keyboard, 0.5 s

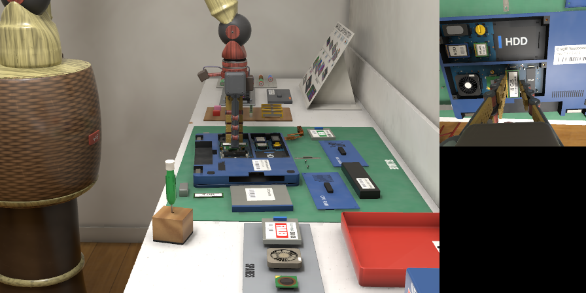R 35 451 1615, 0 100 0, 2 0 -100, 29. Base. Camera 511, 0 28 96, 100 1 0

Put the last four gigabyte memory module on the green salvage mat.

> a19 r21 w100 x9
